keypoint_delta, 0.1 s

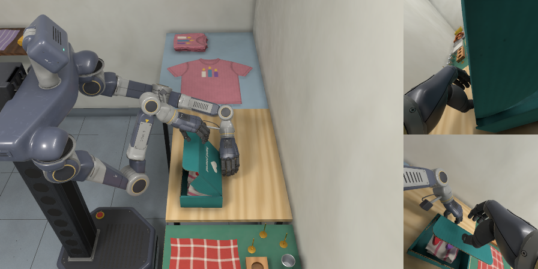R -32 927 922, 20 98 -1, 98 -20 0, 43, tips 15 18 124, 21 76 125, 4 76 125, -12 76 122, -28 78 109. L 85 1130 931, 1 97 -24, -5 24 97, 36, tips 15 -21 124, 21 -72 125, 4 -73 125, -12 -73 122, -28 -75 110. Base. Camera 1178, -1 70 71, 100 1 0

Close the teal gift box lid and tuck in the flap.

R507500499488500501498502501t500500500m500500500l500500500 L500500500500499495499501504t500500500i500500500m500501500r500500500l500500500 B500500500
